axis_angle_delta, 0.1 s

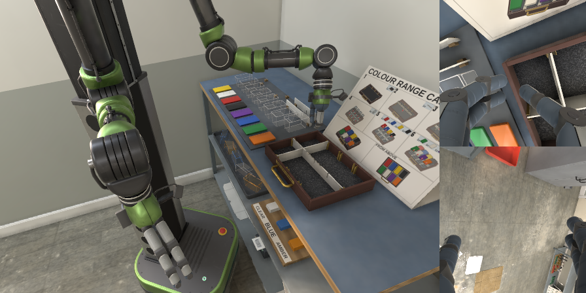R 294 -427 174, 46 -31 -83, 69 -47 56, 126, tips 0 -75 146, 12 74 147, -12 74 147. L 540 250 102, -3 17 -98, 19 -97 -17, 15, tips 0 17 146, 12 -16 147, -12 -16 147. Base. Camera 513 -628 643, -31 73 -60, 94 33 -9

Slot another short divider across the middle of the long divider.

right position: 0.0 0.0 0.0; index: 0.0 0.0 0.0; middle: 0.0 0.0 0.0
left position: -0.5 3.0 -0.1; rotation: 0.09 0.05 -0.99 11.5; thumb: 0.0 0.0 0.0; index: 0.0 0.0 0.0; middle: 0.0 0.0 0.0
base: 0.0 0.0 0.0
